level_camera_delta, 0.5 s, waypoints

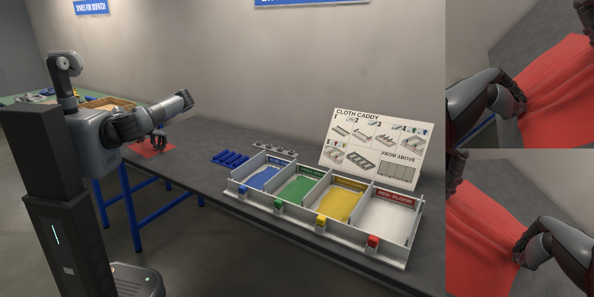R -397 702 1538, 1 100 0, 67 -1 74, 0, tips 17 32 123, 23 46 124, 6 47 125, -13 48 121. L -535 703 1668, 0 100 0, -68 0 -73, 0, tips 16 -36 123, 24 -51 124, 6 -52 125, -13 -48 121. Base. Camera 728, -2 43 90, 100 4 0

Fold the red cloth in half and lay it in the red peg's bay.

R500498499500500500515t500499501i501516502m500516500r498515500 L500498499500500500516t500505500i501489500m500489500r498485500 B500500500
